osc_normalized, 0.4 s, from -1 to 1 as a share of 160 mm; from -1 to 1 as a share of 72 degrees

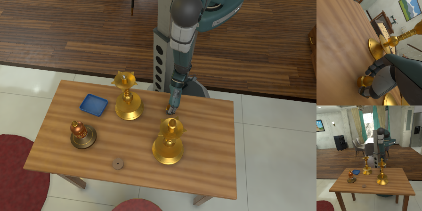R 206 -341 30, -19 -17 -97, 67 -74 0, 34, tips 15 20 124, 22 71 125, 4 69 126. Base. Camera 565 -776 1033, -35 35 -87, 67 74 2

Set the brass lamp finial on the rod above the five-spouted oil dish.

[0.000, -0.001, -0.004, 0.000, 0.000, 0.000, 0.57, 0.001, 0.031, 0.000, 0.000, -0.038, 0.000, 0.000, -0.046, 0.000, 0.000, 0.000, 0.000]
